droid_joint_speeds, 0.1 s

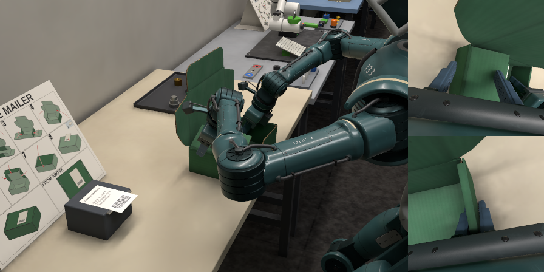R joints 80 38 -98 109 51 -74 78, 500 -131 21, 45 -2 -89, 1 -100 3, 13. L joints 76 49 -81 114 65 -59 74, 505 111 108, 47 -39 -80, -2 -90 43, 70. Torso joints 336. Base. Camera -44 1186 752, 41 -79 -46, -89 -46 -1

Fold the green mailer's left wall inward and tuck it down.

[0.00, 0.00, 0.00, 0.00, 0.00, 0.00, 0.00, 0.89, -0.11, -0.21, -0.14, -0.09, -0.35, -0.10, 0.17, 0.45, 0.000, 0.000, 0.000, 0.00]
